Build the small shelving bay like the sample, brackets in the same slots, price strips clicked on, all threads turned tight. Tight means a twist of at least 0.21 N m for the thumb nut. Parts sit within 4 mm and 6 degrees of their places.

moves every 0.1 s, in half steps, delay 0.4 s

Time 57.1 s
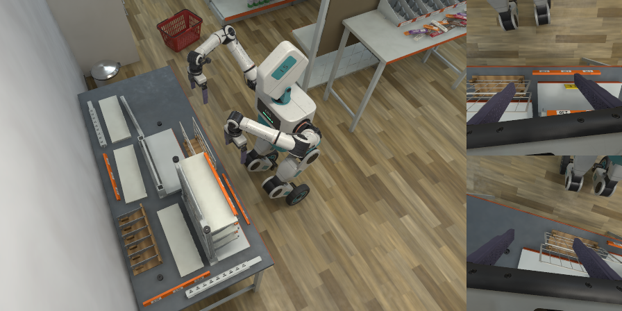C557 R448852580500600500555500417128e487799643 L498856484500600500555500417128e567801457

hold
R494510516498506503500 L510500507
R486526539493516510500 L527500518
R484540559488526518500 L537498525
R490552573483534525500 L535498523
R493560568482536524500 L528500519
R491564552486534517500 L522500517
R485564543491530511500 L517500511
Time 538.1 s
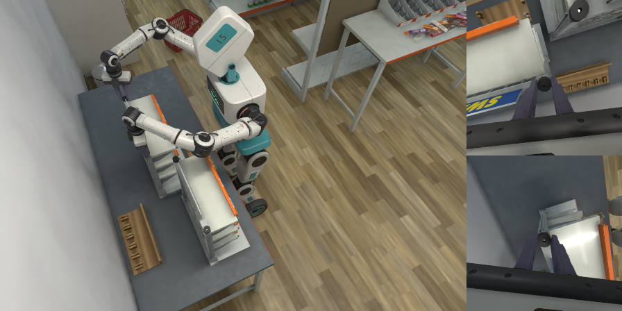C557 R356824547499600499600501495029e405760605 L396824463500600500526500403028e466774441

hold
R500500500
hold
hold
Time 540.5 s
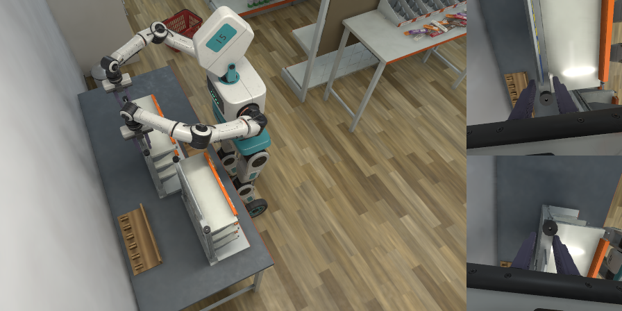C557 R358825539500600500590500543037e404762599 L392825470500600500590500543037e463770447

R487494530
R483492532 L503500499
R488494525500496500500 L504500501
R493496514500482500500 L508500503
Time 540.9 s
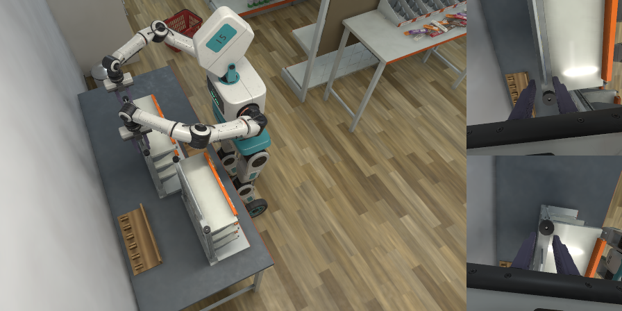C557 R359825541499600500590500543037e404761601 L391825469500600500590500543037e462770448

R497500505500462500500 L511500502
R500502500500428500500 L513494487
R501500498500400500500 L515490471
R500500500500390500500 L515492467
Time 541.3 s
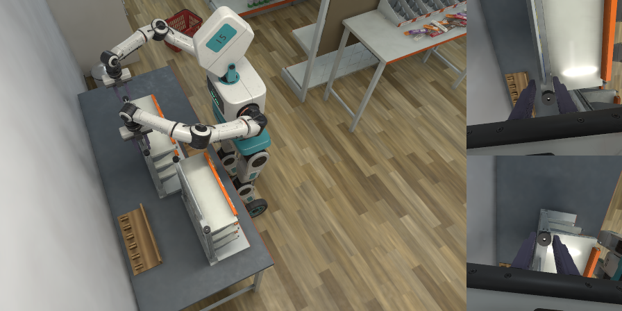C557 R356824546500600500589500545037e404761604 L392825469500600500590500543037e462770448

R500500500500388500500e494508501 L512494475500496500500
R500500500500386500500 L507496486500478500500
R500500500500386500500 L501500496500456500500
R500502500500386500500 L500502500500426500500
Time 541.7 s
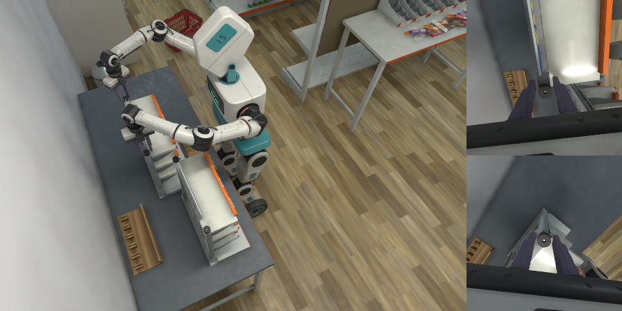C557 R356824547500600500548500588037e403764606 L395824465500600500590500543037e465770444

R500502500500386500500 L500500500500400500500e503486507
R500500500500388500500 L500500500500390500500
R500500500500388500500 L500500500500388500500
R500500500500386500500e499506502 L500500500502388501500
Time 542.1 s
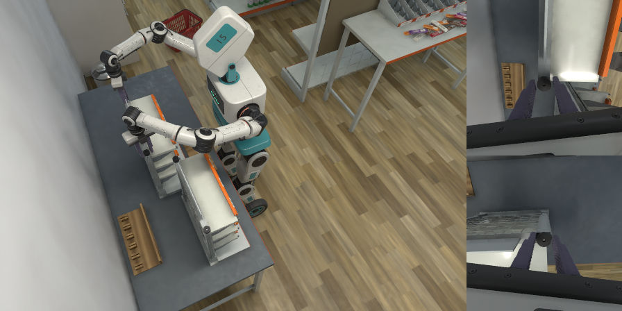C557 R356824547500600500475500597037e401766606 L396823463499600500582501558037e467769442

R500500500500386500500 L500500500502388501500
R500498500500386500500 L500500500500388500500e503482509
R500500500500386500500 L500500500500388500500
R500502500500388500500 L499500502500386500500
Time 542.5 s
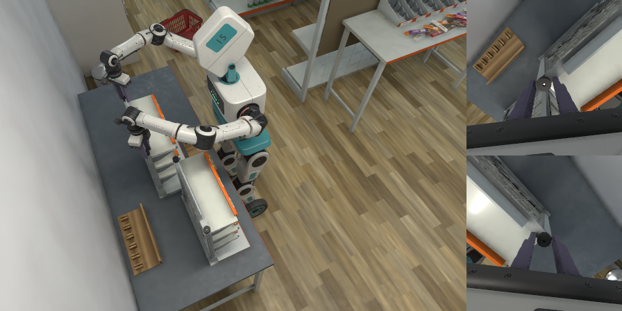C557 R356824547500600500406500535037e400770606 L396824463500600500505500600037e468767444

R500502500500388500500 L500500500500386500500
R500500500500386500500 L500500500500388500500
R500500500500386500500e498504499 L500500500500388500500e504480515
R500500500500386500500 L500500500500388500500
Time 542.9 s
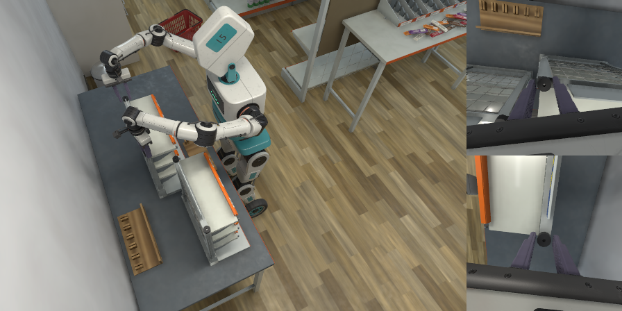C557 R356824547500600500413500451037e399771607 L396824463500600500428500569037e469763445

R500500500500386500500 L500498500500388500500
R500500500500388500500 L501500498500388500500
R500500500500396500463 L498500499500394500463
R500500500502434501500 L500500500500434500500
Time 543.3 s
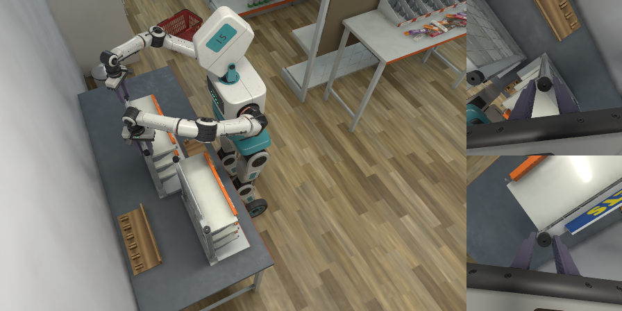C557 R356824547500600500481500402037e398774607 L396824463500600500400500491037e469760447

R500500500502476501500
R501500498500496500500 L500500500500498500500
hold
hold
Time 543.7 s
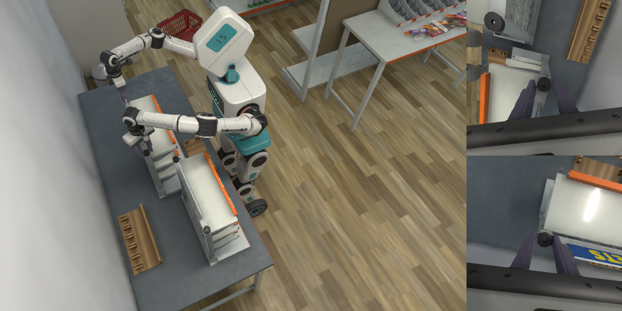C557 R356824547500600500556500417037e398776607 L396824463500600500437500423037e470757450

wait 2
R500500500500548500500 L500500500500548500500
R500500500500596500500e504488501 L500500500500596500500
R500500500500612500500 L500500500500610500500
R500500500500614500500 L500500500500612500500
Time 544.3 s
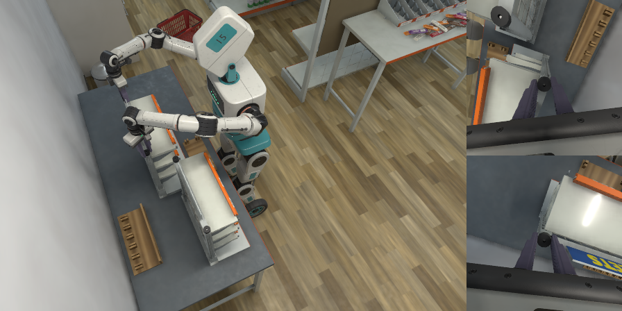C557 R356824547500600500560500420028e398776606 L396824463500600500439500420028e470756451

R500500500500614500500 L500500500501612498500
R500500500500614500500 L500500500501612498500e496514492
R500500500500614500500e506486499 L500500500500612500500
R500500500502614501500 L500500500500614500500
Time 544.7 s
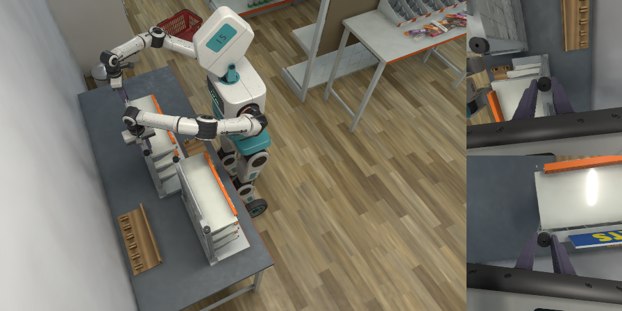C557 R356824547500600500507500400028e398774607 L396824463500600499406499465028e470759448

R500500500502614501500 L500500500501614498500
R500500500500614500500 L500500500501612498500
R499500502500612500500 L500500500500612500500
R499500502500612500500e505484496 L500500500500612500500e499508494
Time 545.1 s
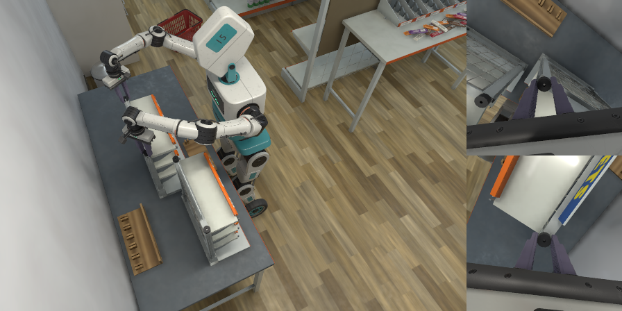C557 R356824547500600499428500430028e399772607 L396824463499600500412500548028e469762446

R499500502500614500500 L500500500500612500500
R499500502501614498500 L500500500500614500500
R500500500501614498500 L500500500501614498500
R500500500501614498500 L500500500501612498500
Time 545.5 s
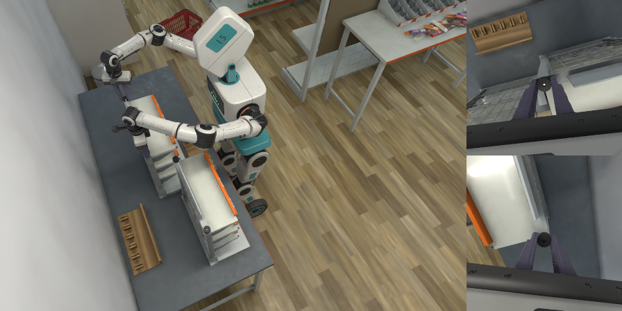C557 R356824547500600499400500508028e400771607 L396824463500600500479500598028e468766444

R500498500502614501500e508482496 L502500501501612498500
R500498500502610501500 L500500500501608498500
R500500500500462500500 L500500500500462500500
hold
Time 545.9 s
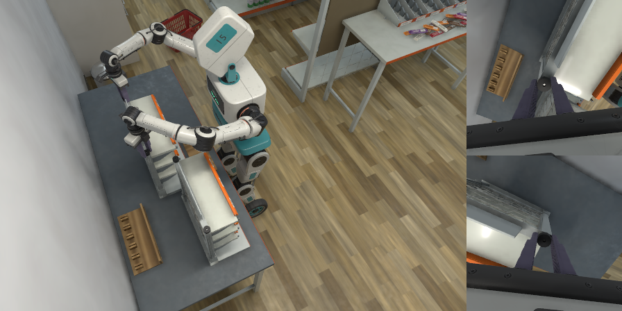C557 R356824547500600499441501581028e401768607 L396824463500600499560501580028e467768443

hold
hold
hold
R500500500498502499500 L500500500500504500500
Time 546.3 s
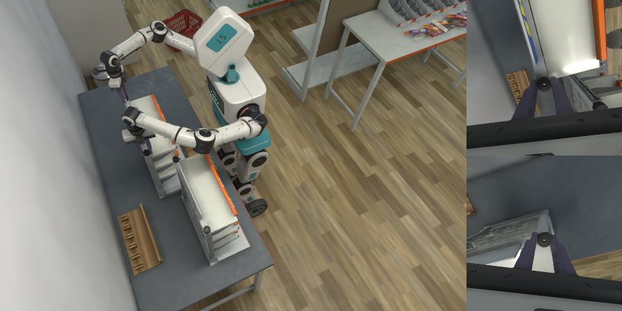C557 R356824547500600500485500599030e401766606 L396824463500600500590500545029e467770442

R500500500498508499500 L500500500500510500500
R500500500498512499500 L500500500500514500500
R500500500500514500500 L500500500500512500500
hold
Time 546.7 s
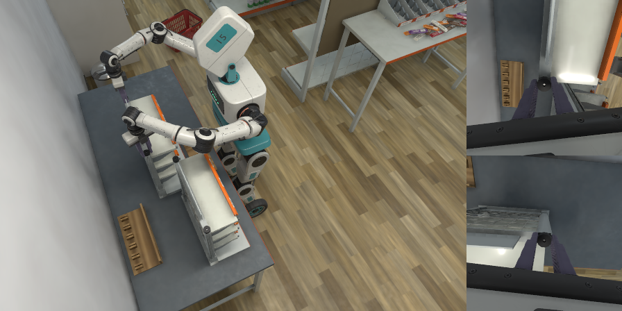C557 R356824547500600500465500593028e401767606 L396824463500600500578500563029e467769442

R500500500500506500500
hold
hold
R500500500500504500516 L500500500500502500515
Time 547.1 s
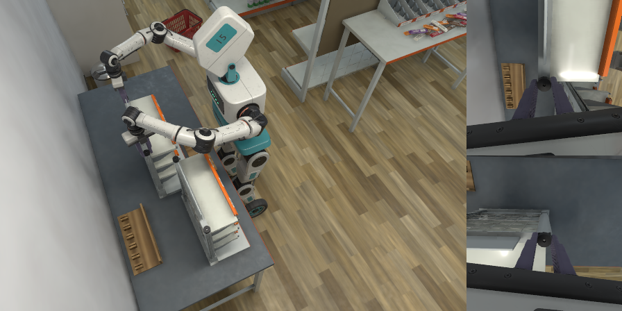C557 R356824547500600500470500595028e401767606 L396824463500600500582500557029e467770442

hold
hold
hold
hold
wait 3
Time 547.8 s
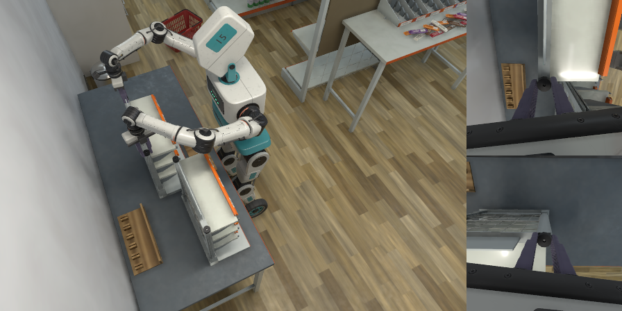C557 R356824547500600500470500595028e401767606 L396824463500600500583500556029e467770442

R500476500 L500478500500502500500
R499452504500496500500 L500458500
R499448519500478500500 L507456497499502502500
R498462535502458501500 L514466493500504500500
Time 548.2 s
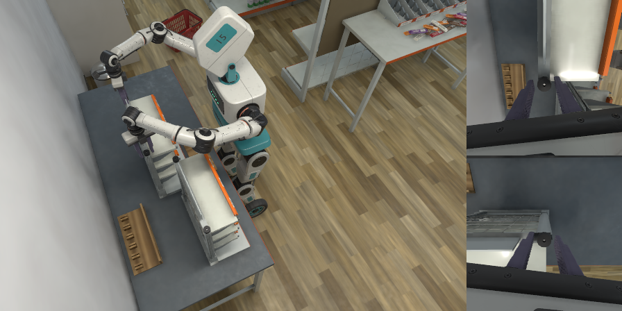C557 R356824547500600500472500596044e401767606 L396824463500600500583500556044e467770442

R497476544503444502500 L530474484500508500500
R498486547503438502500 L549482477500512500500
R497490544503438502500 L566486474500512500500
R498494539503436499500 L572494476501512498500
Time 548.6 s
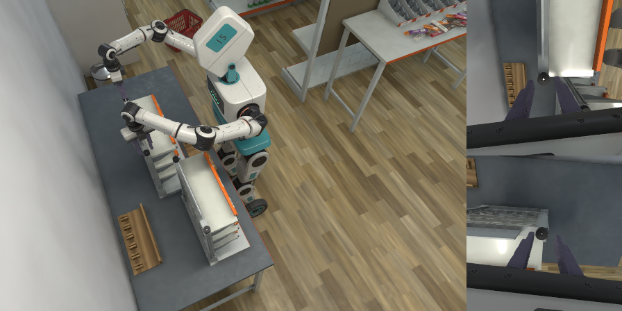C557 R356815549500600500461500592044e402765606 L397816462499600499584501555044e467767444

R500496536503436499500 L567504480501512498500e555500458
R502498530503436499500 L557512483499508497500
R507498526503436499500 L544512489499504497500
R510500521501436498500e506502523 L530508491
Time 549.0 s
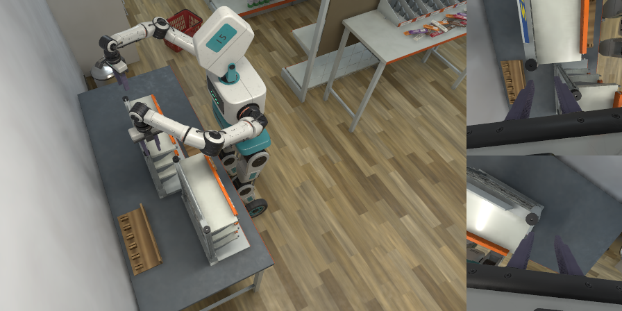C557 R356812559498600501424497565044e403765613 L408812458499600499588501547044e476765436

R517504518499438497500 L515504496500502500500
R522506517499438497500 L504500498
R526510515499442497500
R529514515499448497500
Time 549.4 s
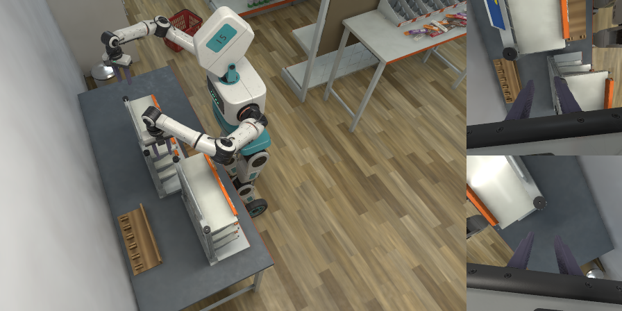C557 R357811566497600502402497521044e404767618 L420814454500600499591501542044e486766428

R527512513499460497500
R522508515499474497500
R511504509499486497500
hold
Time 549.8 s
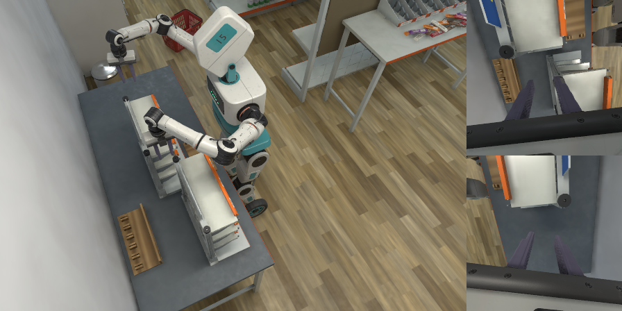C557 R361813569498600500403499476044e405769625 L421814454499600499591501542044e488766427

hold
R501500498
R499500494 L496500502
R492502473 L473502511
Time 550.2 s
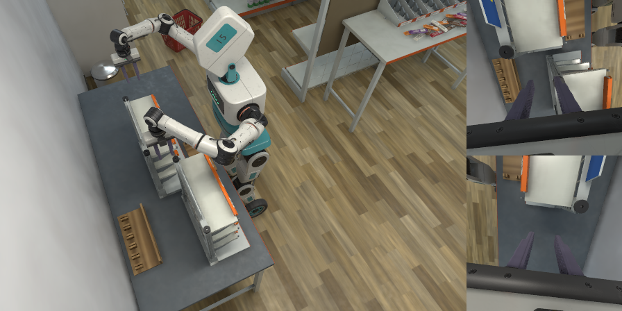C557 R365815572500600500409500459044e406772630 L421814454500600499591501542044e488766427

R481506446 L448506520
R474508432 L430508525
R473508426 L426506527
R474506427 L428504529502500501500
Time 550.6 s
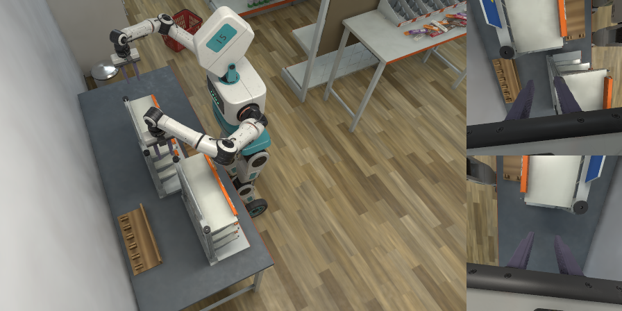C557 R365815570500600500409500459044e406772629 L420814454500600499591501542044e488766427

R478508432501500503500e491490431 L434508526
R484520453 L454522518
R491532474 L476532508
R496532492 L492530502
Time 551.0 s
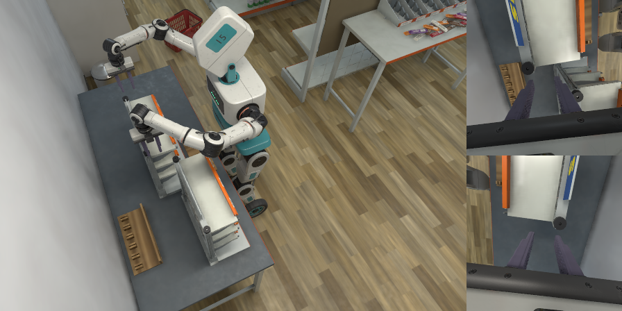C557 R359816555501600500409501459044e402770616 L405816460500600500591500542044e476766435

R501526498 L499524502
R500514500 L500514500
L500504500
hold
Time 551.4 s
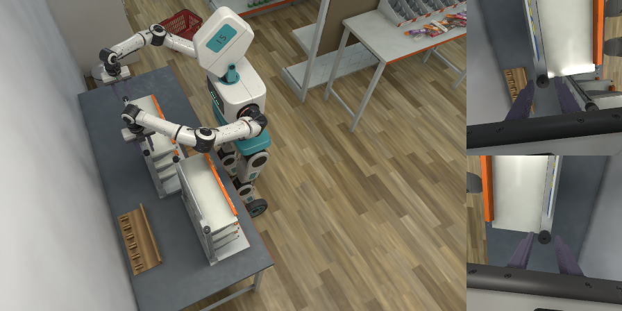C557 R356821547500600501409500459044e400770606 L396821463500600500591500542044e467769443

R500500500500500500460 L500500500500500500460
R500500500500500500460 L500500500500500500460
R500500500500500500460 L500500500500500500460
L502500501500500500468
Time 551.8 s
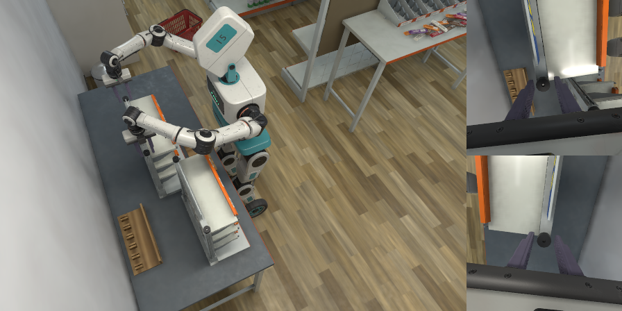C557 R356824546499600500409500459044e399772606 L396823463500600500591500542044e467771442

R502498501500500500464
hold
hold
hold
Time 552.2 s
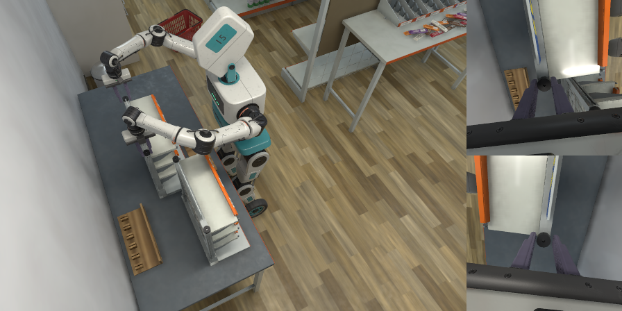C557 R356824547500600501409500459029e399772606 L396823463499600500591501542028e467771442

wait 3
R500498500500504500500 L503500502501502498500
R500498500500506500500 L503500502501506498500
R500498500500508500500 L504500501501508498500
R500498500500508500500 L504500501501508498500
hold
hold
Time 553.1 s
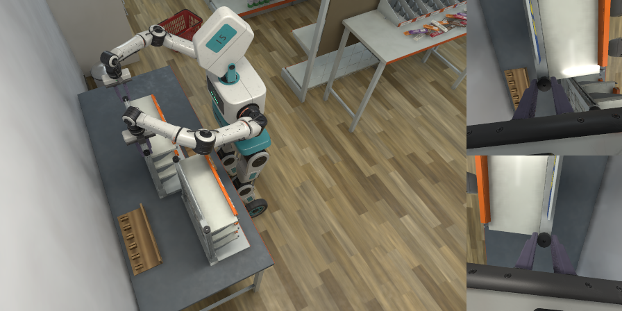C557 R356824547500600500408500460028e399772606 L396823463499600500591501542028e467771442

R500498500500506500500 L503500502498506499500
R500498500500508500500 L503500502498508499500
R500498500500510500500 L503500502501508498500
R501498498500510500500 L503500502501508498500
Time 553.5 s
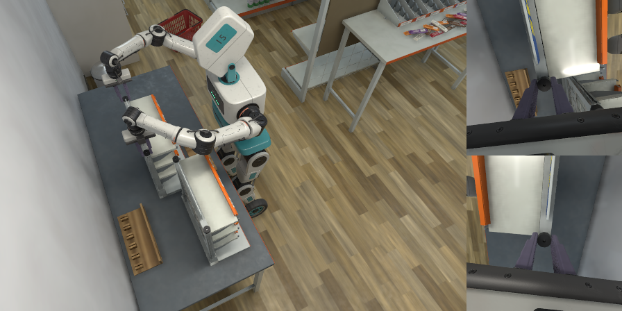C557 R356824547500600500407500463028e399772606 L396823463499600500592501538028e467771441

hold
L503500502501504498500
hold
hold
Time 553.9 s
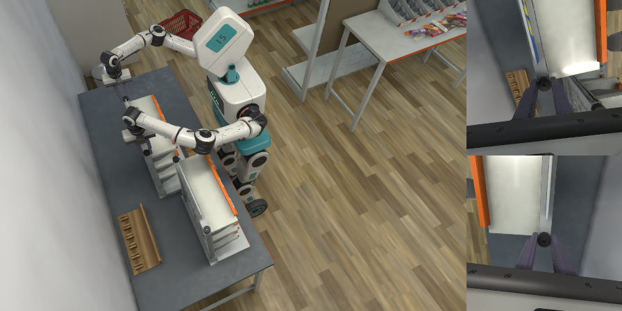C557 R356824547500600500406500466028e399772607 L396823463499600500594501535028e467771442

R501498498500506500500 L503500502501506498500
R501498498500508500500 L503500502501508498500
R500498500500510500500 L503500502501510498500
R500498500500510500500 L503500502500510500500
hold
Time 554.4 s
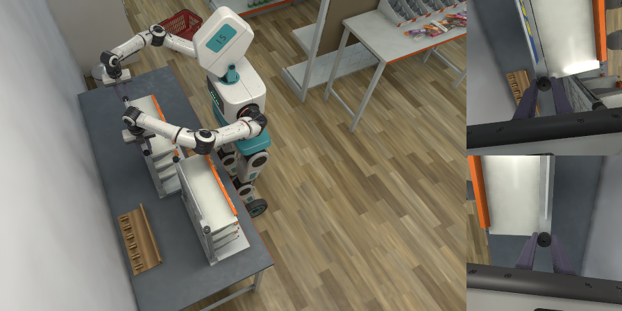C557 R356824547500600500405500468028e399771607 L396823463499600500594501533028e467771442

R500498500500506500500
hold
hold
L503500502501506498500
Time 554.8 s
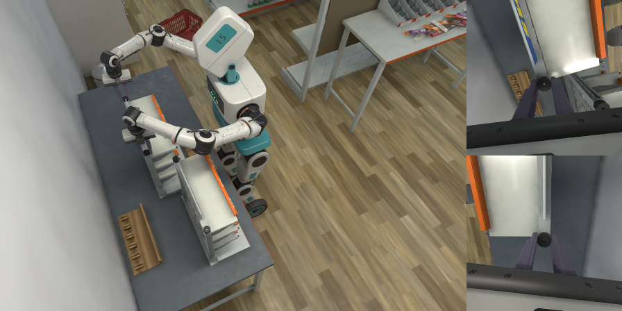C557 R356824547500600500404500472028e399771606 L396823463499600500596501529028e467771441

L503500502501508498500
L503500502501510498500
L503500502501510498500
hold
hold
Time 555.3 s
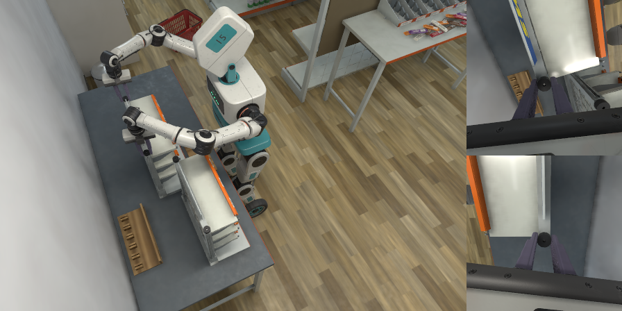C557 R356824547500600500404500472028e399771606 L396823463499600500596501527028e467771441

L503500502500506500500
L503500502500510500500
L503500502501510498500
L503500502501510498500
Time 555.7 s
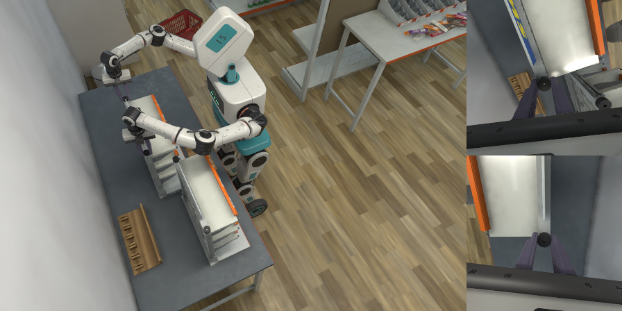C557 R356824547500600500404500472028e399771607 L396823463499600500597501524028e467771441

hold
hold
R500498500500502500516 L503500502500504500516
hold
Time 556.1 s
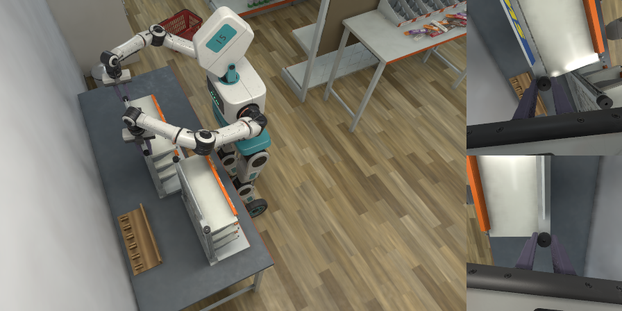C557 R356824547500600500404500473028e399771607 L396823463499600500598501520028e467771441

hold
R500500500500502500500
hold
hold
hold
